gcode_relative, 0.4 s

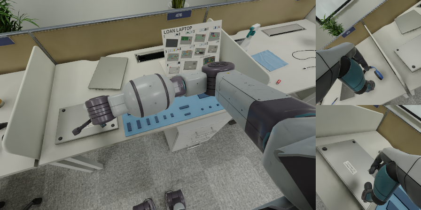R 536 180 849, 1 7 -100, 92 40 3, 15, tips 24 33 133, 26 83 135, 9 54 92. L 460 601 1065, 1 0 -100, -100 0 -1, 20, tips 21 -30 153, 22 -86 154, 9 -54 93. Base. Head -17 58. Camera 178 -20 1437, 51 -15 -85, -29 -96 0

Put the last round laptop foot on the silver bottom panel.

T1 G91 G1 X2.2 Y-93.9 Z19.9 A-1.7 B0.0 C-14.1 S15.1
T2 G91 G1 X0.0 Y0.0 Z0.0 A0.0 B0.0 C0.0 S19.5
